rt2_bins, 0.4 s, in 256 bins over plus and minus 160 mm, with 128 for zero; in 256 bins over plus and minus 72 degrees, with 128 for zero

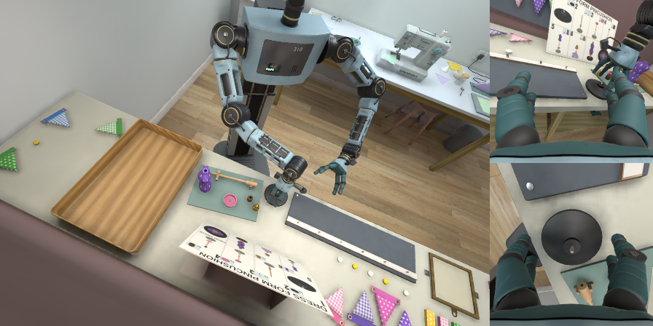R 512 12 47, 1 1 -100, 76 -65 0, 112, tips 19 -66 131, 19 65 131, -19 65 131, -19 -65 132. L 506 234 104, 66 -74 -14, -67 -66 34, 112, tips 19 66 131, 19 -66 131, -19 -66 131, -19 66 131. Base. Camera 865 -350 937, -49 21 -85, 14 98 16

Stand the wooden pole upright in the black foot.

0 128 127 141 128 128 138 0 128 128 128 128 128 128 128 128 128 128 128 127 128 128 128 128 128 128 0 128 128 128 128 128 128 128 128 128 128 128 128 128 128 128
